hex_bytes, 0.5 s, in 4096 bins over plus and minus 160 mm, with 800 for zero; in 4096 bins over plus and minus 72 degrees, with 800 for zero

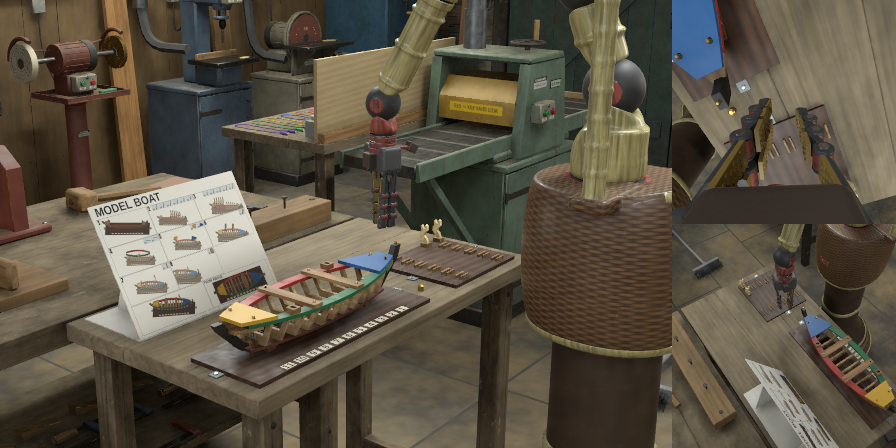R 109 678 2265, 0 100 0, -50 0 87, 27. Camera 828, 0 29 96, 100 0 0

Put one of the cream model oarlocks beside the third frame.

310B368617FB806B82CB5
